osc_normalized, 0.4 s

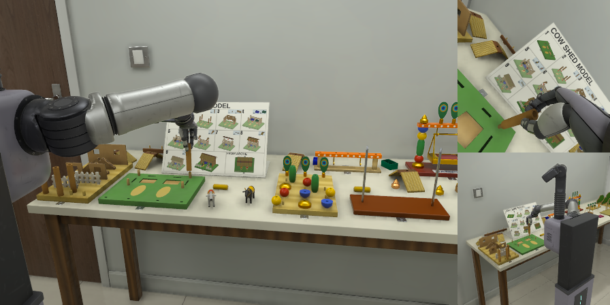R 605 -221 913, 3 0 -100, 100 0 3, 11, tips 13 27 104, 20 50 105, 6 51 105, -8 36 47. Base. Camera -567 -608 1296, 93 19 -32, 19 -98 -3

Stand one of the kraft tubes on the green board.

[-0.004, 0.001, -0.025, -0.026, -0.030, 0.000, 1.00, 0.000, 0.000, 0.000, 0.000, 0.000, 0.000, 0.000, 0.000, 0.000, 0.000, 0.000, 0.000, 0.000, 0.000, 0.000]
